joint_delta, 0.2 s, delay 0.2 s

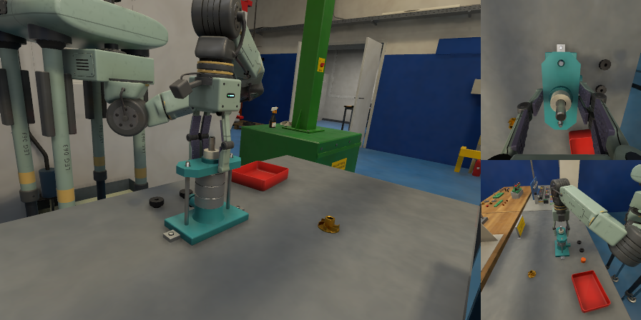R joints -37 108 69 108 66 104 28, 626 -151 137, 0 0 -100, -97 25 0, 57. Torso joints 605. Base. Camera 899 -559 273, -44 86 -27, 88 47 7

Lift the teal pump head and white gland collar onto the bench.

R509536463451464538511490 B500500500
